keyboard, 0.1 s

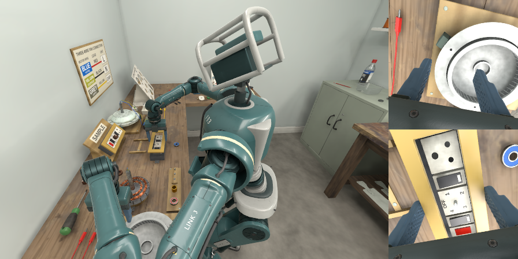R -212 603 832, 1 100 1, 100 -1 6, 83. L -240 534 316, 0 100 -1, 100 0 5, 59. Base. Camera 675, 0 54 84, 100 0 0

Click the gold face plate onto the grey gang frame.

R> a1 f3 w1 l2 x11
